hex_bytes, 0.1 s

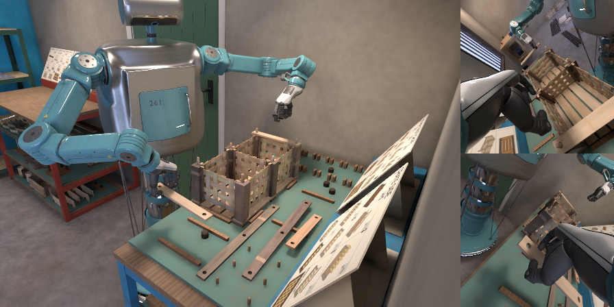R -186 502 773, 3 100 -3, 60 1 80, 14, tips 18 26 107, 17 66 108, 6 45 63. L 208 376 1100, 0 100 0, 63 0 78, 25, tips 17 -19 107, 17 -75 107, 6 -43 74. Base. Camera 655, 1 43 91, 100 -2 0

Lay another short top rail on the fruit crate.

7F891676B7E47E87F4FFF800800800800800800800800800800800800800800800BCA800800800800800800800800800800800800
